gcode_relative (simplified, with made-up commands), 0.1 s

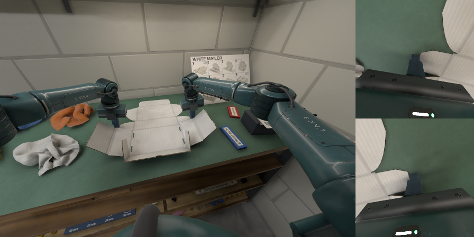R 616 -204 854, 7 -14 -99, 0 -99 14, 0. L 617 193 854, 7 13 -99, 0 -99 -13, 0. Base. Camera 113 -17 1245, 78 -16 -61, -20 -98 0

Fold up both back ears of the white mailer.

T1 G91 G1 X0.0 Y1.2 Z0.5 A0.0 B0.0 C0.0 S1.2
T2 G91 G1 X0.1 Y-1.0 Z0.6 A0.0 B0.0 C0.0 S0.9
